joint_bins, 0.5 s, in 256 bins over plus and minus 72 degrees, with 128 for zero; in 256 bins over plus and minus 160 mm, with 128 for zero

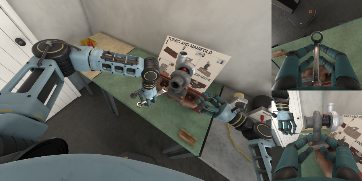R joints -22 34 18 109 122 -59 6, 444 -257 201, 58 82 -5, 82 -58 0, 18, tips 19 -17 132, 19 17 131, -19 17 131, -19 -17 131. L joints 92 21 -101 104 89 -79 -53, 407 11 160, 0 -2 -100, 71 70 -1, 10, tips 18 13 130, 19 -13 131, -19 -14 131, -19 13 130. Torso joints 803. Base. Head 11 54. Camera 124 12 633, 57 12 -81, 20 -98 0

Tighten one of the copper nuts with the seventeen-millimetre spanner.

128 128 128 128 128 128 128 41 128 128 128 128 128 128 128 128 128 128 128 128 128 127 128 131 127 128 136 0 128 128 128 128 128 128 128 128 128 128 128 128 128 128 128 128 128 128
